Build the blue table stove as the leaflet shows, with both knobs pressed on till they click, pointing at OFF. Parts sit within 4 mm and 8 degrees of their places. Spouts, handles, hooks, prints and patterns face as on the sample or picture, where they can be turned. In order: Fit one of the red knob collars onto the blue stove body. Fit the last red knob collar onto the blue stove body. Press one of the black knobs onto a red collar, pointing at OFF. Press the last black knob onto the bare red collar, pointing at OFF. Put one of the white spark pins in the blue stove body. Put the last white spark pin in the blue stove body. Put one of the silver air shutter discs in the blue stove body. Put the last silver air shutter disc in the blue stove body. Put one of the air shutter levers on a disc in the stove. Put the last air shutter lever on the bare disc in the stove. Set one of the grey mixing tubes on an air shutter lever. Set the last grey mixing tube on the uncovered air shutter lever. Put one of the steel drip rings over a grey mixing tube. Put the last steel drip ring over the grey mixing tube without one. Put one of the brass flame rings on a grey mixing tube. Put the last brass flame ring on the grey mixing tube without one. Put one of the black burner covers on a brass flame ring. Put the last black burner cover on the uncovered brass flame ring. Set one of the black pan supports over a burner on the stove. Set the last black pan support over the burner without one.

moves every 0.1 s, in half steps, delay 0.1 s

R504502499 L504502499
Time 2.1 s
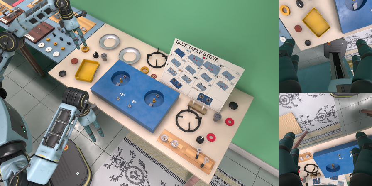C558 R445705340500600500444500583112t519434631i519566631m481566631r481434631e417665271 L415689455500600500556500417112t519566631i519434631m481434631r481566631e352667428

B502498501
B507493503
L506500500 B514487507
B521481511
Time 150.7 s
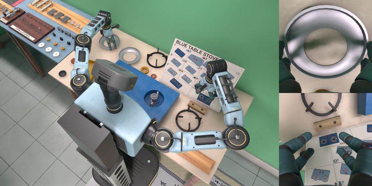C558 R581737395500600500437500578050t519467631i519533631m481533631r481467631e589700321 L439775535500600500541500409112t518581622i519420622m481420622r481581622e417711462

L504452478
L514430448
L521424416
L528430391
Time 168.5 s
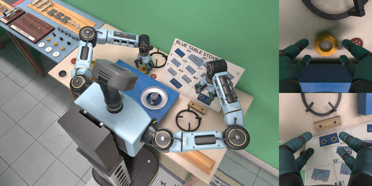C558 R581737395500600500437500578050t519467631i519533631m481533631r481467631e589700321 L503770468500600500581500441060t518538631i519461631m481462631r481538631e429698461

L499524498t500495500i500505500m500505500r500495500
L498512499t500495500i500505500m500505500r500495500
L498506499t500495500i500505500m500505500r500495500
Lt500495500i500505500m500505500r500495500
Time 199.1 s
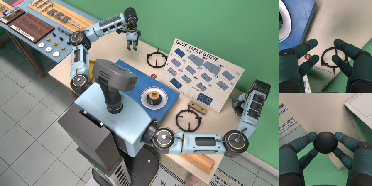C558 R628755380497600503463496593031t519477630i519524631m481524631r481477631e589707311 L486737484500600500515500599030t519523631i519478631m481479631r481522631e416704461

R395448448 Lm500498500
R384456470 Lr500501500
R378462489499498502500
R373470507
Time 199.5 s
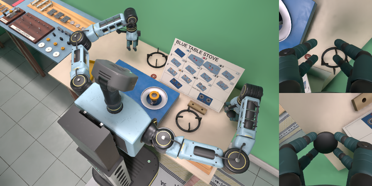C558 R610746372497600504463495593031t519477630i519524631m481524631r481477631e585707299 L486737484500600500515500599032t519524631i519477631m481476631r481524631e416704461

R372476520
R371484530
R374488538e510480533
R375492544499498504500e514478548
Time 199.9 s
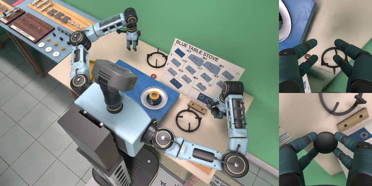C558 R588742375497600503463496593031t519477630i519524631m481524631r481477631e586706300 L486737484500600500515500599032t519524631i519477631m481476631r481524631e416704461

R376492548
R377494549501498502500
R375496550501498502500
R376496552
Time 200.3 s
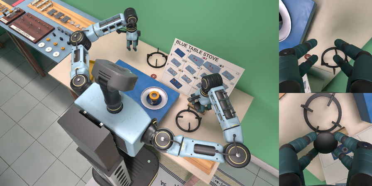C558 R567741383497600503462496592031t519477630i519524631m481524631r481477631e588702311 L486737484500600500515500599032t519524631i519477631m481476631r481524631e416704461

R376496552
R378496551e497468607
R378498551501498502500e489464610
R378498551
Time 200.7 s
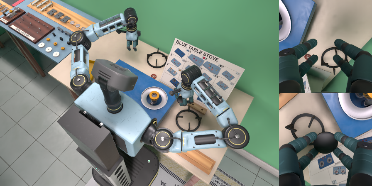C558 R546740392497600502461496592031t519477630i519524631m481524631r481477631e588697330 L486737484500600500515500599032t519524631i519477631m481476631r481524631e416704461

R376502552
R378506551503498503500
R385514547
R410528535
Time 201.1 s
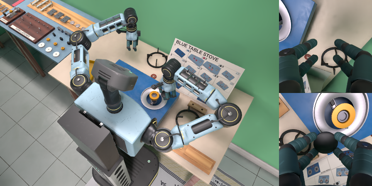C558 R526740401497600502460496592031t519477630i519524631m481524631r481477631e582693350 L485737484500600500515500599032t519524631i519477631m481476631r481524631e416704461

R440538522e474502554
R469534509e485504527
hold
hold
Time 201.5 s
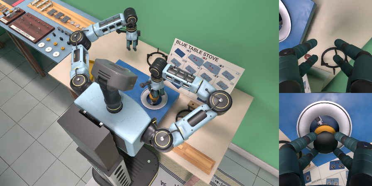C558 R516745405496600503460496592031t519477630i519524631m481524631r481477631e579693357 L485737484500600500515500599032t519524631i519477631m481476631r481524631e416704461

R498502499t500506499i500489497m500488497r500509498
hold
R499502498
R501508496501500502500r500510497
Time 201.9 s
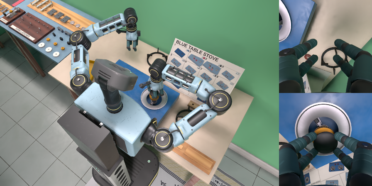C558 R516746405496600503460495592032t519476631i519524631m481524631r481477631e578693357 L485737484500600500515500599032t519524631i519477631m481476631r481524631e415704461

R500514494
R500520494501500502500
R501520496
R501516498
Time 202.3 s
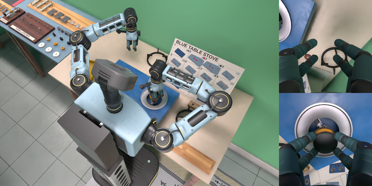C558 R516748405494600503460495592032t519476631i519524631m481524631r481477631e579695356 L485737484500600500515500599032t519524631i519477631m481476631r481524631e415704461

hold
hold
hold
hold
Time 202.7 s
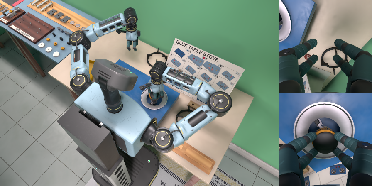C558 R516749405494600503460495592032t519476631i519524631m481524631r481477631e579695356 L485737484500600500515500599032t519524631i519477631m481476631r481524631e415704461

R499504498t500504499i500495499m500494499r500505499
R499506498t500499500i500499500m500499500r500500501 L501500496
Rt500498500i500502500m500502500r500498500 L513502475499500498500
Rt500496500i500504500m500504500r500496500 L527502450
Rt500496500i500504500m500504500r500496500 L545504422498500494500e521492502
R499502498r500496500 L558504401500500492500
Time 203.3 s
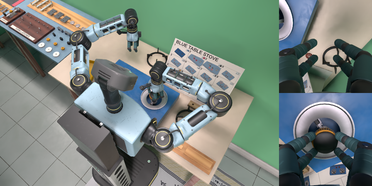C558 R516749405495600503460495592038t519473631i519527631m481527631r481475631e579695356 L488737479501600500515500599032t519524631i519477631m481476631r481524631e417704462

R505482496r500497500 L567506388499498490500
R515462495 L567506382497498489500
R548460488 L568506379496498487500
R582470482499500498500m500501500r500499500 L568506379495500485500
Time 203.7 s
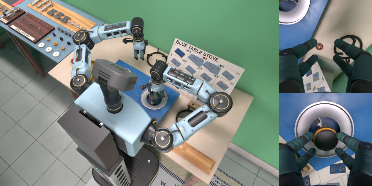C558 R518746405494600504460494592042t519471631i519529631m481529631r481471631e581694353 L500738460507600500514499599032t519524631i519477631m481476631r481524631e424703462

R608482478e534506417 L568506379497500484500
R618486475497500497500e530508414 L568506379495498485500
R620488474i500501500e525510415 L569506381495498485500
R620488474496500495500 L569508381495498485500
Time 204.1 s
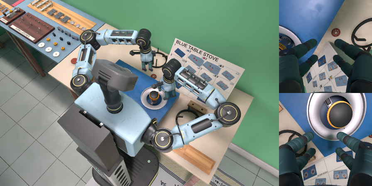C558 R533742402495600503460495591042t519471631i519529631m481529631r481471631e585696342 L511738443514599499513499599032t519524631i519477631m481476631r481524631e431703462

R620490476t499499500 L569508381497500484500
R620490474496500495500 L569508381497500482500
R620490474496500495500 L569506381497498482500
R620488474 L567508382497498482500
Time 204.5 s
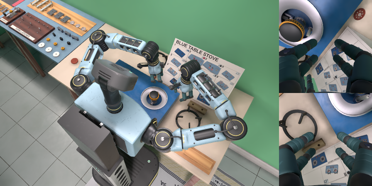C558 R557740397496600501460497591043t518470631i519530631m481529631r481471631e589699326 L525740420524597498512499599032t519524631i519477631m481476631r481524631e449702458

R618488477498500494500 L567510382497498484500
R613490479498500494500e499502463 L567514382497500484500
R596492479 L567522382497500484500
R575494484 L565530384498500486500
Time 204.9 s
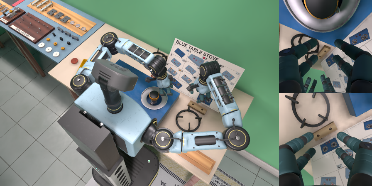C558 R577738393498600500460499591043t518470631i519530631m481529631r481471631e589700319 L537741400532595497511499599032t519524631i519477631m481476631r481524631e464701450

R545498491 L561544392496498487500
R520500496 L554558402497498489500
L539568430497500490500
L524566455500500492500
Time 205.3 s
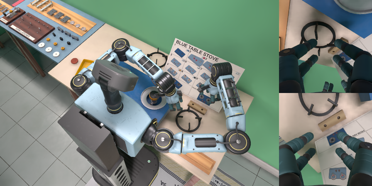C558 R585737392499600500460500592043t518470631i519530631m481529631r481471631e589701318 L548749382538592496510500599032t519524631i519477631m481476631r481524631e477704440

L510548478
L502524493499500496500
hold
hold
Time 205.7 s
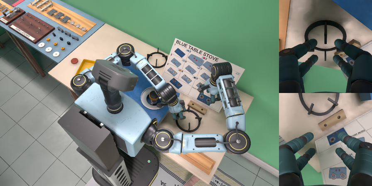C558 R585737392499600500460500592043t518470631i519530631m481529631r481471631e589701318 L550756378541591496510500599032t519524631i519477631m481476631r481524631e478707438

hold
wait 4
L496518501t500496500i500505500m500505500r500494500
L494534502
L494550502t500496500i500505500m500505500
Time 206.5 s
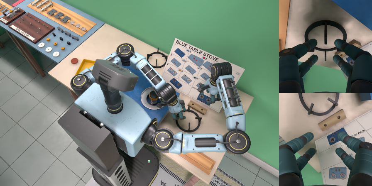C558 R585737392499600500460500592043t518470631i519530631m481529631r481471631e589701318 L550758378541591496510500599028t519523631i519478631m481478631r481522631e478708439

L496554499t500496500i500505500m500505500r500494500
L498544499t500496500i500505500m500505500r500494500
L498530499t500496500i500505500m500505500r500494500
Lt500496500i500505500m500505500r500494500
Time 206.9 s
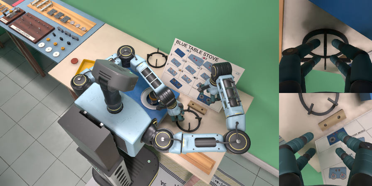C558 R585737392499600500460500592043t518470631i519530631m481529631r481471631e589701318 L550766378541591496510500599018t519518631i519484631m481484631r481515631e478711439

Lt500496500i500505500m500505500r500494500
Lt500496500i500505500m500505500r500494500
Lt500496500i500505500m500505500r500494500
Lt500496501i500505500m500505500r500494500
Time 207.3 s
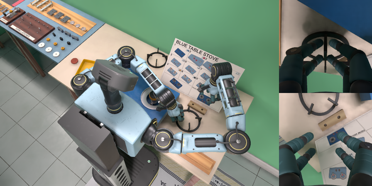C558 R585737392499600500460500592043t518470631i519530631m481529631r481471631e589701318 L550767378541591496510500599008t519513631i519489631m481489631r481510632e478711439

Lt500496500i500500499m500500499r500499499
Lt500495500i500500499m500500499
Lt500497498i500507497m500507497r500491496
Lt500491496i500519492m500518492r500481491
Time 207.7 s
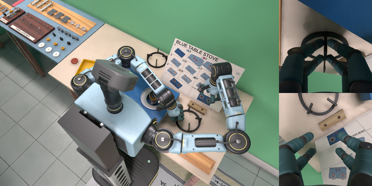C558 R585737392499600500460500592043t518470631i519530631m481529631r481471631e589701318 L550767378541591496510500599004t519510631i519489631m481489631r481509632e478711439

Lt500486492i500528485m500527485r500473485
Lt500484491i500528484m500528484r500471483
L496496501
L496476501500502500500
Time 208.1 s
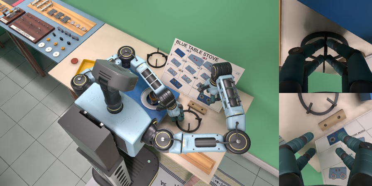C558 R585737392499600500460500592043t518470631i519530631m481529631r481471631e589701318 L550767378541591496510500599000t519508630i519492631m481491631r481507631e478711439

L493448506500508500500
L484420515499524498500e476462524
L472400531499540498500
R496500501 L454394549499554498500
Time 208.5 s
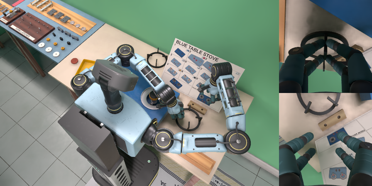C558 R585737392499600500460500592043t518470631i519530631m481529631r481471631e589701318 L549758379540591492518500598000t519508630i519492631m481491631r481507632e475706442

L442400563499562498500
L433414576499568498500
L427428583499572498500
L422442588499576498500
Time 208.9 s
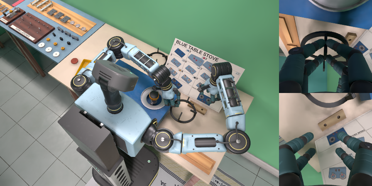C558 R585737392499600500460500592043t518470631i519530631m481529631r481471631e589701318 L539741390535591478553500585000t519508630i519492631m481491631r481507632e461705453

L419452591499576498500
L416466594499576498500
L416484596498572501500
L422518588498566501500
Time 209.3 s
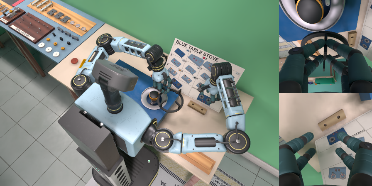C558 R585737392499600500460500592043t518470631i519530631m481529631r481471631e589701318 L525733406523591465584500554000t519508630i519492631m481491631r481507632e446709459

L433550575498558501500
L454568549500546500500
L473570527500532500500
L488548510500518500500
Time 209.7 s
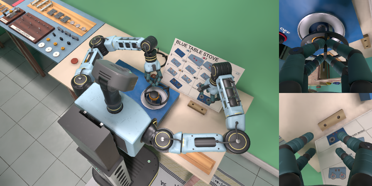C558 R585737392499600500460500592043t518470631i519530631m481529631r481471631e589701318 L514741418510590459597500524000t519508630i519492631m481491631r481507632e439716461

L494524502
hold
Lt499485493m500528483
hold
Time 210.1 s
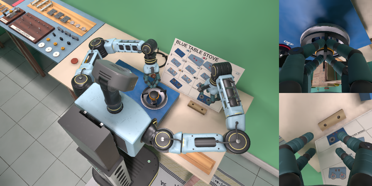C558 R585737392499600500460500592043t518470631i519530631m481529631r481471631e589701318 L513745418508591458598500518000t519508630i519492631m481491631r481507632e438717461

L498500501498500501500
L500506500494498502500
L501512502493498504500
L500514500
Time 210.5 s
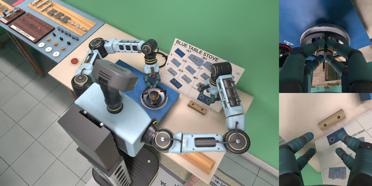C558 R585737392499600500460500592043t518470631i519530631m481529631r481471631e589701318 L514746418507590457598501519000t518509630i519493631m481491631r481507632e438718461

L500514500496500501500
L499516498
L498516499
hold
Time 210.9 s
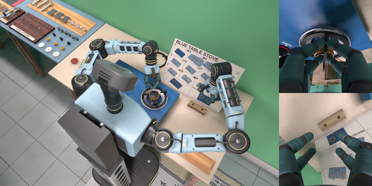C558 R585737392499600500460500592043t518470631i519530631m481529631r481471631e589701318 L514749418506589455598502519000t518509630i519493631m481491631r481507632e438719461

hold
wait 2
L498504501t500492497i500514494m500515493r500485493
L498506501t500499500i500499500m500501500r500501500
Lt500502500i500498500m500498500r500502500
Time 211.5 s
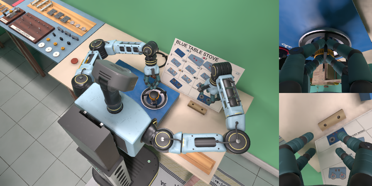C558 R585737392499600500460500592043t518470631i519530631m481529631r481471631e589701318 L514750419506589455598502519001t518509630i519492631m481490631r481507632e438720461

L499498498t500504500i500496500m500496500r500504500
L499472498t500511500i500489499m500490499r500513499
L498442499t500515500i500484499m500487499r500517498
L497408503t500510501i500488500m500490500r500513499
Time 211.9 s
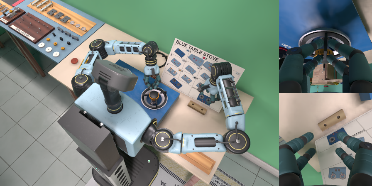C558 R585737392499600500460500592043t518470631i519530631m481529631r481471631e589701318 L514747419507589455598502519015t518516631i519485631m481484631r481515632e439718461

L498396513500498500500t500505500r500506499
L496428549500486500500i500498500m500498500r500501500
L494474590502470499500
L490514620502454499500
